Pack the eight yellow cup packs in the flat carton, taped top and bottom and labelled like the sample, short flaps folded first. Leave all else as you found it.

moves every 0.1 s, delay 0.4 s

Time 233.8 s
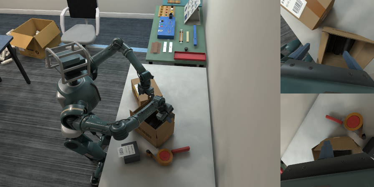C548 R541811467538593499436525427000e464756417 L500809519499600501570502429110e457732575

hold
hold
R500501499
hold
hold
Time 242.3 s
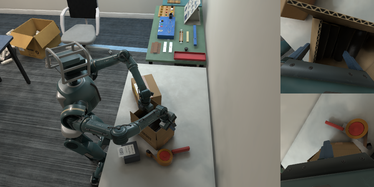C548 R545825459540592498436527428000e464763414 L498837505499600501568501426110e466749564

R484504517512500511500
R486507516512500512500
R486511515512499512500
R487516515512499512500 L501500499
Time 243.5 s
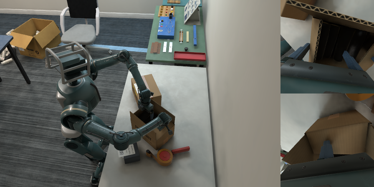C548 R529837477503592539424528441000e464777414 L498837505499600501568502426110e466749564

hold
L503486506
L505471512500499500500
L510462513
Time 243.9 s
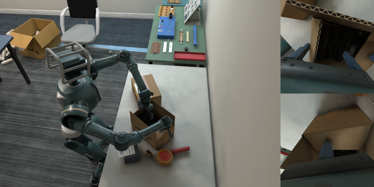C548 R528838477498589545423528442000e465780415 L498837505499600501568502426110e466749564

L514466508
L517479499
L516493490
L515503485
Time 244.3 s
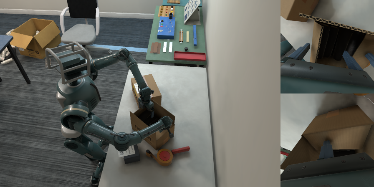C548 R528839477498589545423528442000e465780415 L499831508499600501568501427110e465746567

L514508484
L514511486
L513513486
L512516487
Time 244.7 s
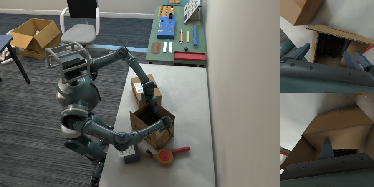C548 R528839477498589545423527442000e465780415 L505822509499600501568502427110e464745566

L511518488
L509520490
L507521492
L505522494
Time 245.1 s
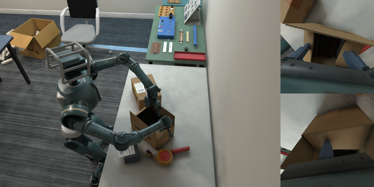C548 R528839477498589545423527442000e465780415 L511826502499600502568502427110e466751557

L504522495
L502521497
L500519498
L500512499
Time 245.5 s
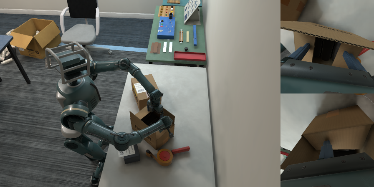C548 R528839477498589545423527442000e465780415 L515833498499600502568502427110e467758551

R500499499500500500520
R502481495e501488498
R504462490500501500500e499478495
R500452487501505500500 L499503500
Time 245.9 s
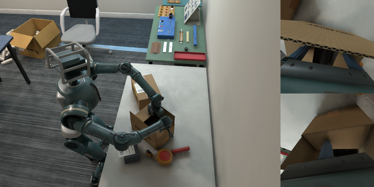C548 R528839477498589545423527442000e465780415 L516841497499600502568502427110e468763549

R493454486503512501500
R482463485505522502500
R473470487508531502500
R466475487510536502500e454488450
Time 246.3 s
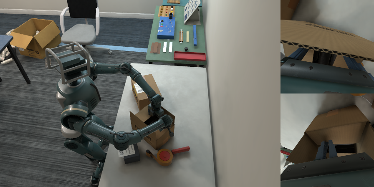C548 R528832475498589545423527442016e464776414 L516841497499600502568502427110e468764549

R463478487510538503500e452487456 L499503499
R460484488510537503500
R457491490510535503500
R454501491509531503500
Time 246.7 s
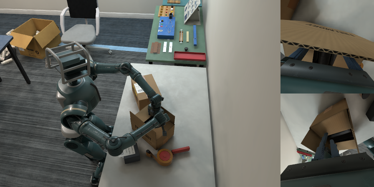C548 R522816470511586549410529469020e455769399 L516841497499600502568502427110e468764549

R457510492507527503500
R472527496505517502500
R487540499502508501500
R497531500501502501500
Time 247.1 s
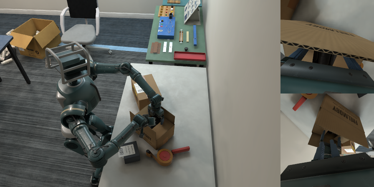C548 R506808464536580549407528523020e435766383 L516841497499600502568502427110e468764549

R499512500
hold
hold
R509498509
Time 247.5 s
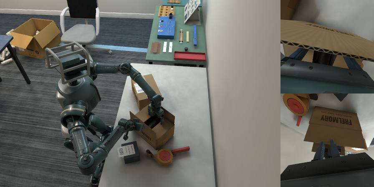C548 R494818462547577543416524549020e424770377 L516841497499600502568502427110e468764549

R517496517500501500500
R521498521e531493516
R521502520e528494515
R520509518e527497517
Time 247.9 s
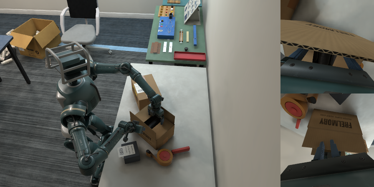C548 R493821462546577543416523549020e424771377 L516842497499600502568502427110e468764549

R519516517e524503515
R517522515
R516526514 L499500500499500501460
R513530512 L498481502
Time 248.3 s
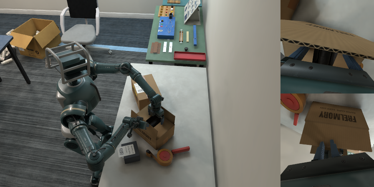C548 R501820470547577543416523550020e435769383 L516841497500600502568502427110e468764549

R511530510 L497459505
R507530506 L496446507499497500500
R504529503 L496445509496493502500
R501521500 L497450513490483505500
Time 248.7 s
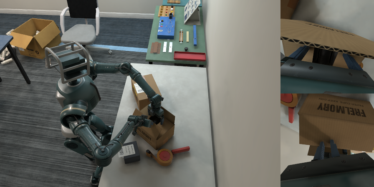C548 R508826476548577543417524550020e444771389 L516841496499600501568501427107e468763549

L498457519485473507500e494477542
L500471524481466508500e493485552
Re502498501 L503484528480464509500e492494557
L506495531479464510500e490502559
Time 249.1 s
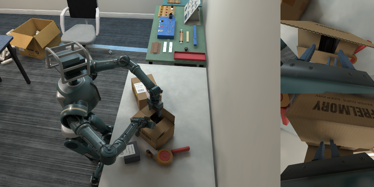C548 R512836480548577543417524550020e449776393 L514822499498600498572500430071e466751555

L506499531481467509500e488505555
L504502521488479506500
L502501507495492503500
hold
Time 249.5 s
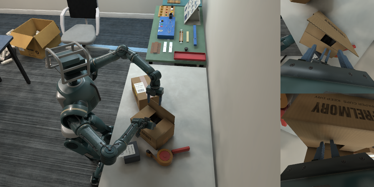C548 R512837480547576544417523550020e449776393 L514809508495596472595496469070e463745575

hold
hold
hold
L501520500
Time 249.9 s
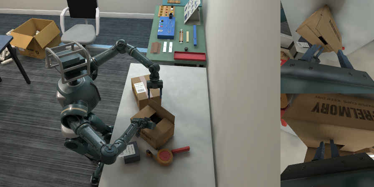C548 R512837480548577543417524550020e449775393 L515809517499589454600501501070e460747591

L501538500
L497540498
L493526493
L487512488500499499500
L483504484
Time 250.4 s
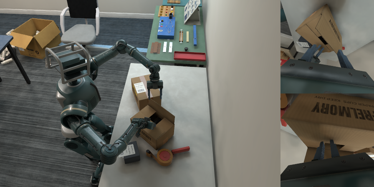C548 R512837480548576544417524550019e449775393 L516811517499589454600501501070e460748590

L481501482
L480504482
L480509481
L481513481
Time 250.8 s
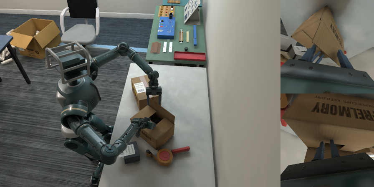C548 R512837480547577544417523550020e449775393 L512823514499589454600501501070e462752590

L483517483
L485520485500502501500
L487524487
L489527489
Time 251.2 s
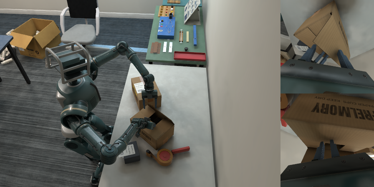C548 R511837480547577543416523550020e449775393 L505825508501589454600500503071e462749588

L492527493
L494525496
L497518498
hold
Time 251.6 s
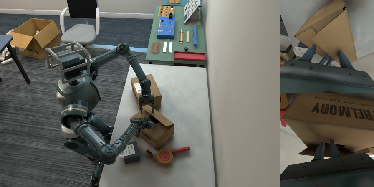C548 R511837480547577543416523550020e449775393 L500832503501589455600500502071e463750584

hold
R501485499
R503465497499500500540
R517460488500498493500
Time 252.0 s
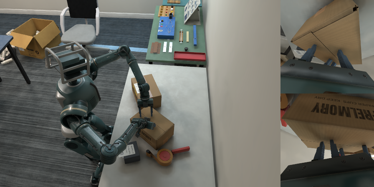C548 R511837480547577543417524550019e449775393 L499838501502589454600498502070e465752583

R529472478500495485500
R536484475500492474500
R534489479499489464500
R530492482497485458500
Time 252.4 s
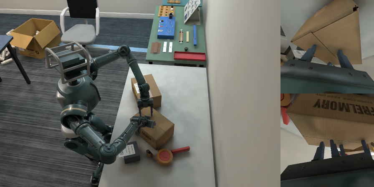C548 R512830480547577543417524550023e448772393 L499838501502589454600499502070e465752583

R528492482494481458500
R526495482489477461500
R525496482485475464500
R523498483480473468500
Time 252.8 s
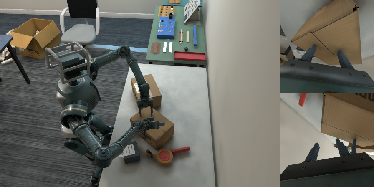C548 R524822471566558549425552541059e442775387 L499838501502589454600499502070e465752583

R523500482475473472500e518489512
R522502482471473477500
R522505481467473482500
R521507481463475488500
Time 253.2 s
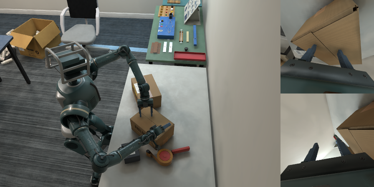C548 R535819464571526566457590511059e438783385 L499838501502589454600499502070e465752583

R519511480460478493500
R514519482458483499500
R509527485456487503500
R504533488454491506500e523480539
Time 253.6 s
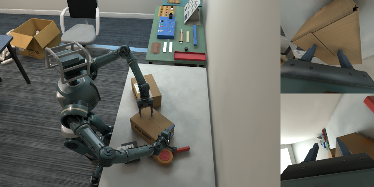C548 R544819457551534579496593463059e448777392 L499838501502589454600499502070e465752583

R501536488454493507500e520492538
R500544489460495507500e519508537
R500549492468496505500e517520533
R500537496481497503500e509519520
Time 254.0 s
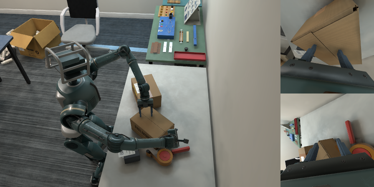C548 R550826450534574558516556419059e460765407 L499838501502589454600499502070e465752583

R500516498
hold
hold
R501502501
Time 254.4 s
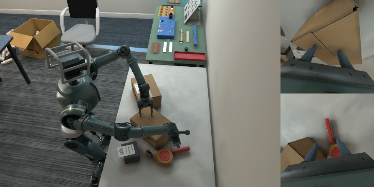C548 R550842445523597510521505402059e468767422 L499838501502589454600499502070e465752583

hold
R501503500
R502504500500500501500
hold
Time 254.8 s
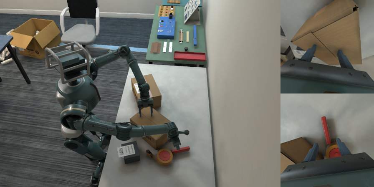C548 R550845445522597504522499402059e468769424 L499838501502589454600499502070e465752583

hold
hold
R501524500
R501546500500501500500
R500557500
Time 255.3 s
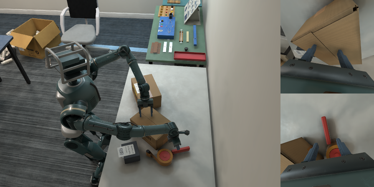C548 R550846445522598504522499402059e469770425 L499838501502589454600499502070e465752583

R501550500
R500542500
R500532500
R501519500
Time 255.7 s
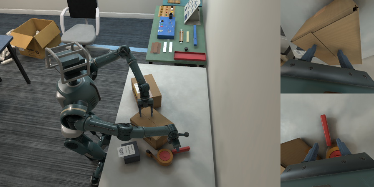C548 R550855445522598504522499402059e469775426 L499838501502589454600499502070e465752583

hold
hold
R501501500500500500460
R501501499500500500460
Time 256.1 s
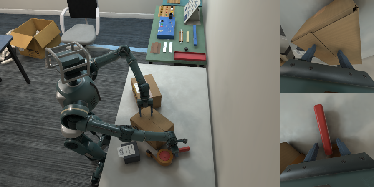C548 R549872445522598504521499402059e470788433 L499838501502589454600499502070e465752583

R501501499500500500460
R500501500500500500460
R500502500500500501461
hold
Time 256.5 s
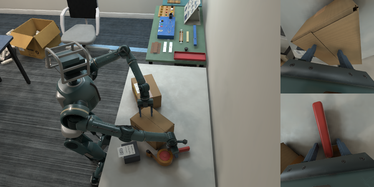C548 R550874446522597504521499402057e470790434 L499838501502589454600499502070e465752583

R501502500
R501502500500500500500
hold
hold
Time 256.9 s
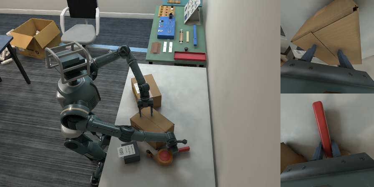C548 R549873445522597504521499402022e470790433 L499838501502589454600499502070e465752583

R501480500
R501458500
R502442498
R500441499
R501439499e496458489
R501438500502498501500
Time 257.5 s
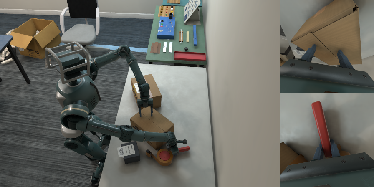C548 R549872446522598504522500402022e470788432 L499838501502589454600499502070e465752583

R501441502508493500500
R501447504515487499500
R501462505521481497500
R501475507524478495500
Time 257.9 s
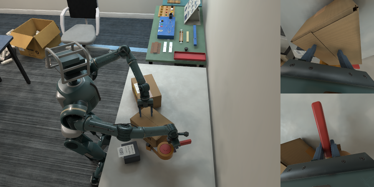C548 R550848445523597504521499402022e469770424 L499838501502589454600499502070e465752583

R500484507526478493500
R501484507527480489500
R501484506527483485500
R501483506526486482500
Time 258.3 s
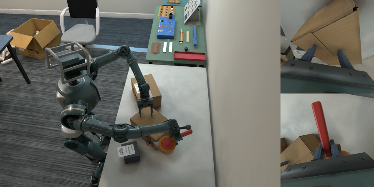C548 R550826447522594526538517409022e465764416 L499838501502589454600499502070e465752583

R500484508524490478500
R498485510523493475500
R497486511520498473500
R496486511518502472500
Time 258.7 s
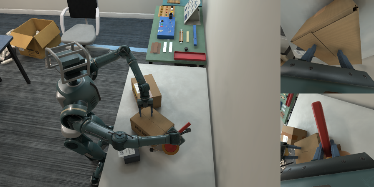C548 R549819450522572566565539435022e463774411 L499838501502589454600499502070e465752583

R496486511515507470500
R496487510513511469500
R496487510509514469500e473534488
R495488510505517471500
